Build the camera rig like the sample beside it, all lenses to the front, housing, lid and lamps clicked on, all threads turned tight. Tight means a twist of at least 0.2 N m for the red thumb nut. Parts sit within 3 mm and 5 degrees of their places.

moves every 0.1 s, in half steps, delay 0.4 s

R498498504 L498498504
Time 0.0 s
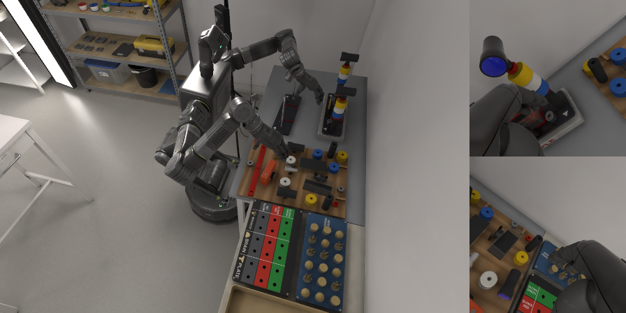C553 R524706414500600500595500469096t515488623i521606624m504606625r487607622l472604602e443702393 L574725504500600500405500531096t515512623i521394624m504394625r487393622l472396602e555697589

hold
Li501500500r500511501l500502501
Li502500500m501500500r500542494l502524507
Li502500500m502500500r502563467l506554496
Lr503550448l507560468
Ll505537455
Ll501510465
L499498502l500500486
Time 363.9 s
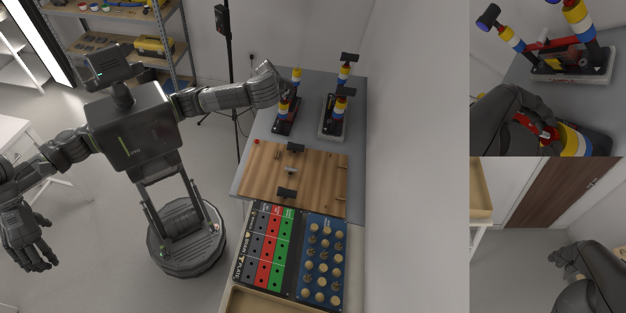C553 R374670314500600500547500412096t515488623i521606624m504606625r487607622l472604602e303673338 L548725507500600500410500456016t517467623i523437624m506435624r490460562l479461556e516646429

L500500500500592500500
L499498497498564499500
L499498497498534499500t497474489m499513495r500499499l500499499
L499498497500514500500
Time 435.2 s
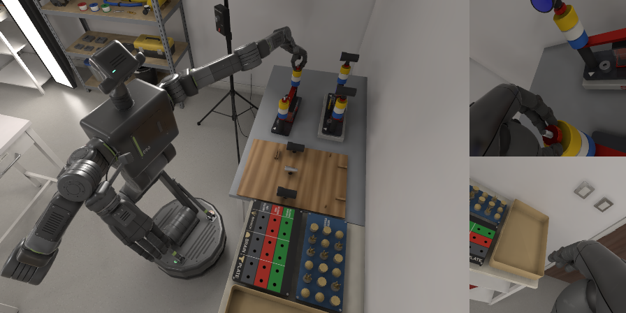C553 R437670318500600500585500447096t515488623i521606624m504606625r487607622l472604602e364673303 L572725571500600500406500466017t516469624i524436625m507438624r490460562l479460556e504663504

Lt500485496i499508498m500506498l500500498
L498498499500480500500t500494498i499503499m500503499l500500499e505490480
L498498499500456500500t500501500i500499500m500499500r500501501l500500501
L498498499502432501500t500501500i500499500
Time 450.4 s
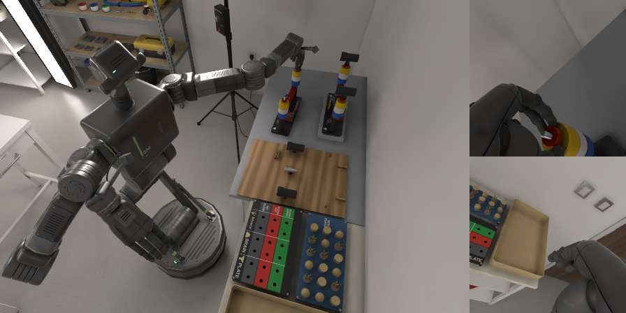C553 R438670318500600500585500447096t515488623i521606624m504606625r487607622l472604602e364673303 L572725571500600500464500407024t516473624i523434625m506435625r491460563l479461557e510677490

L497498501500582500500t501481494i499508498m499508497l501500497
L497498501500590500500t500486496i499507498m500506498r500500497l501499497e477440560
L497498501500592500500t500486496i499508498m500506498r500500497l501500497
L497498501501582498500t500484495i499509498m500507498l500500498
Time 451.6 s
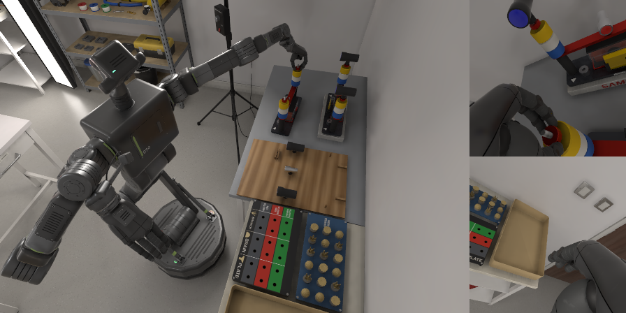C553 R437670318500600500585500447096t515488623i521606624m504606625r487607622l472604602e364673303 L572725571500600499401500486017t517469624i523436625m506438624r490460558l479460553e502662511

L496498498t500501500i500498500m500498500
L496498498500498500500t499501499i500498499m500498499
L498498499500492500500t499503500i500497500m500497500
L499498497500458500500i500497500m500497500
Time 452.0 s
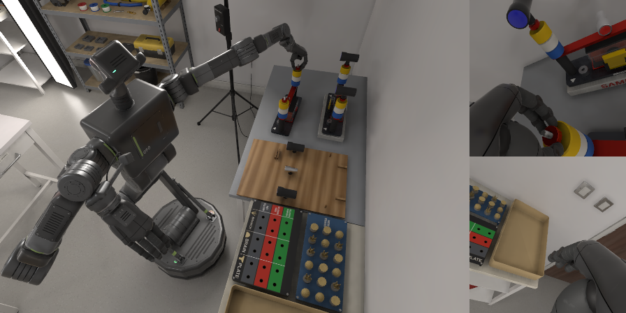C553 R437670318500600500585500447096t515488623i521606624m504606625r487607622l472604602e364673303 L572725571500600499401500487018t517470624i523435625m505437625r491459558l479460552e502663511

L499498497502422501500t500502500m500498500
L500498496502408501500
L501498498502410501500e527544428
L502498501502412501500
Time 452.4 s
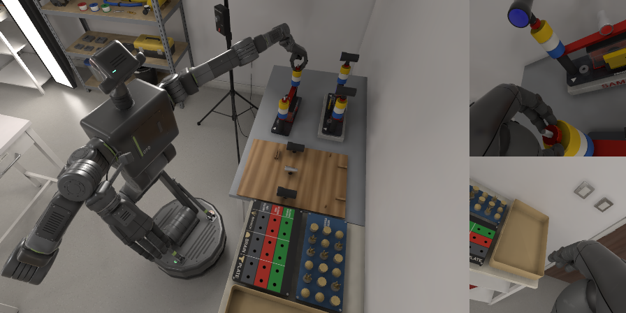C553 R437670318500600500585500447096t515488623i521606624m504606625r487607622l472604602e364673303 L572725571500600499401500485023t517472624i524433625m505435624r491460558l479460552e502662510

L501498503500414500500t500501500m500499500r500500501l500501501e515578474
L499500502500424500500t498498501i500502501m501502501r499500508l500501507
L498500499500452500500t498493501i500508501m501503501
Lt499501500i500510500m501504501
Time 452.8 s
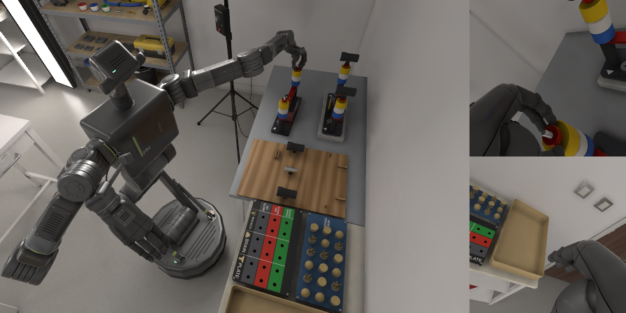C553 R437670318500600500585500447096t515488623i521606624m504606625r487607622l472604602e364673303 L572725571500600499426499432027t517474624i524431625m505433624r491460558l479460552e508667494

L496498500498496499500i500502499m500504500
L497500501t501497499i500504499
Lt501482496i499510497m499505498r500499498l500500499
L498498499500510500500t501481496r500500497l501500497
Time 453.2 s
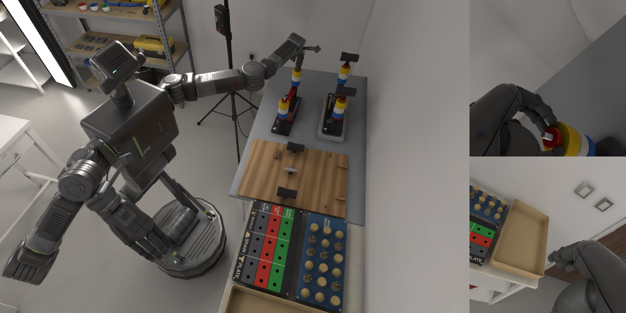C553 R438670318500600500585500447096t515488623i521606624m504606625r487607622l472604602e364673303 L572725571499600500469500405026t515474625i524432626m506434625r490460565l479461558e510679491

L498500499500542500500t501487498i498508498m500502499
L498500499499572497500i498509498m500502499r500500497
L496498498499586497500t501487497i498511497m500503499l500499498e491432518
L498500499500590500500t500487496m500504498r500499498
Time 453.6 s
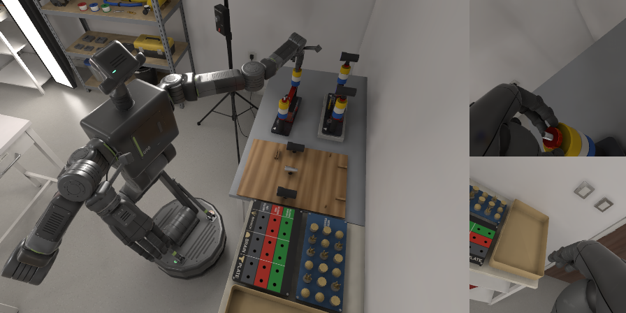C553 R437670318500600500585500447096t515488623i521606624m504606625r487607622l472604602e364673303 L572725571500600500470500404021t515473624i525435626m506438625r490460566l478461559e509679492

L498500499500592500500t499487496i498513496r500499498l500499498
L496500498501594498500t499485496i497514496m500505498r500499498
L496498500499574497500t499484495r500499498
L496498500498544499500i497515496m500506498l500500499
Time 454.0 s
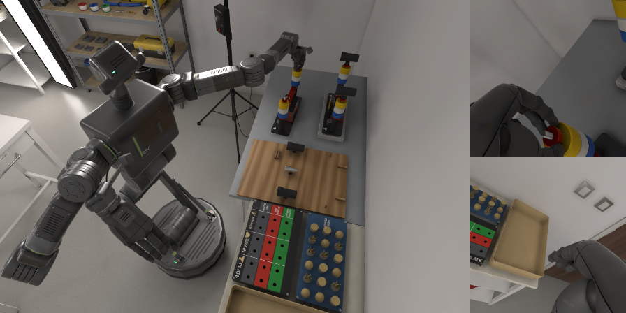C553 R437670318500600500585500447096t515488623i521606624m504606625r487607622l472604602e364673303 L572725571500600499433499425019t516470625i525434627m506438625r490460562l479460556e509671492

L498498499500520500500t499483494i498516495m500506497
Lt498482494i498517495m500507497
Lt498481493i498517494
L496498498t499479493i497517494m500507497r500500499
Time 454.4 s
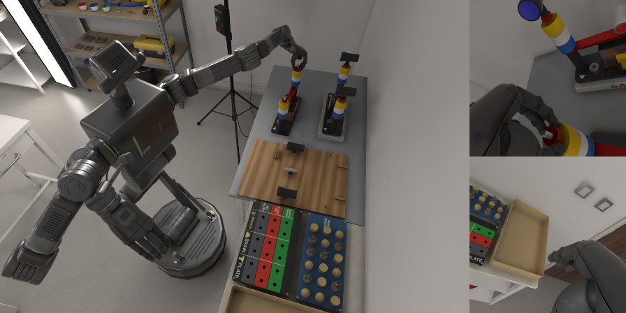C553 R437670318500600500585500447096t515488623i521606624m504606625r487607622l472604602e364673303 L572725571500600500403500478019t517470624i524434627m506438625r490459560l478459554e504665506

hold
L496498498500498500500t499481494i497515495l500500499
L496498498500474500500t500492498i499507498m500503499e510492476
L498498499499444502500t500501500i500499500m500499500r500500501l500500501
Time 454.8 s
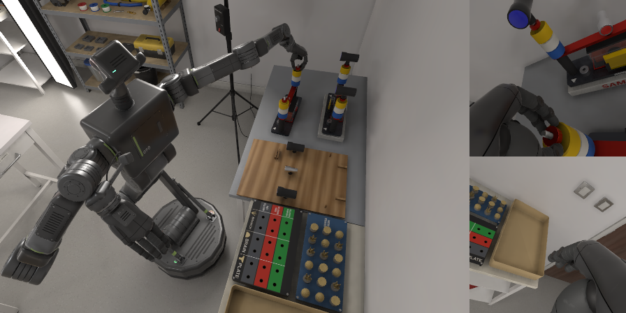C553 R437670318500600500585500447096t515488623i521606624m504606625r487607622l472604602e364673303 L572725571500600500401500486018t516470624i525434627m506439624r490458559l478459553e503665509

L498498499499424502500l500500501
L498500499502416501500t501502500i500498500m500499500e525526427
L498500499502412501500t501502500i500497500m500499500
L500498500502416501500t501503500i500496500m500497500
